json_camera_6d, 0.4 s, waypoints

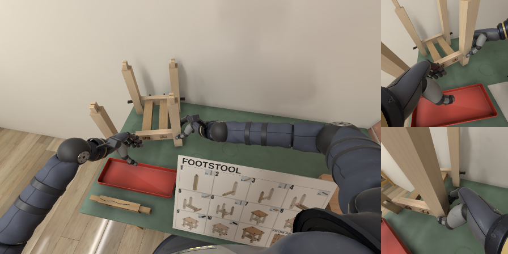R -54 22 761, -71 48 51, -8 -78 63, 30, tips 14 23 124, 23 68 126, 5 68 125, -10 43 56, -22 42 51. L -195 94 652, 43 59 69, -4 77 -64, 62, tips 15 -6 125, 21 -82 126, 4 -84 126, -12 -84 122, -27 -84 109. Base. Head -14 54. Camera 716, 0 -59 -81
{"right": {"position": [-0.054, 0.022, 0.761], "rotation": [-0.697, -0.406, -0.591, -0.079, -0.776, 0.626], "gripper": 0.030, "thumb": [0.014, 0.023, 0.124], "index": [0.023, 0.068, 0.126], "middle": [0.005, 0.068, 0.125], "ring": [-0.010, 0.043, 0.056], "little": [-0.022, 0.042, 0.051]}, "left": {"position": [-0.195, 0.094, 0.652], "rotation": [0.904, -0.247, -0.349, -0.036, 0.769, -0.639], "gripper": 0.062, "thumb": [0.015, -0.006, 0.125], "index": [0.021, -0.082, 0.126], "middle": [0.004, -0.084, 0.126], "ring": [-0.012, -0.084, 0.122], "little": [-0.027, -0.084, 0.109]}, "base": [0.000, 0.000, 0.000], "head": [-0.238, 0.935]}

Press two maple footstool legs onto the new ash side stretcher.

{"right": {"position": [-0.054, 0.022, 0.760], "rotation": [-0.697, -0.406, -0.592, -0.079, -0.776, 0.625], "gripper": 0.015, "thumb": [0.019, 0.059, 0.111], "index": [0.021, 0.049, 0.119], "middle": [0.005, 0.052, 0.118], "ring": [-0.011, 0.043, 0.056], "little": [-0.021, 0.041, 0.051]}, "left": {"position": [-0.286, 0.134, 0.646], "rotation": [0.767, -0.436, -0.470, 0.024, 0.753, -0.658], "gripper": 0.047, "thumb": [0.016, -0.020, 0.124], "index": [0.021, -0.077, 0.125], "middle": [0.004, -0.078, 0.124], "ring": [-0.012, -0.082, 0.122], "little": [-0.027, -0.084, 0.109]}, "base": [0.000, 0.000, 0.000], "head": [-0.237, 0.935]}
